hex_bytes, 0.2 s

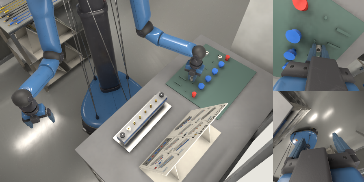R -500 1063 516, 0 100 0, -96 0 -27, 94. L 278 1183 842, 0 100 1, -88 0 47, 19. Base. Camera 1207, -3 84 54, 100 4 0

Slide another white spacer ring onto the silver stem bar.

8008008008008008000008007FF704800800800D50800800800
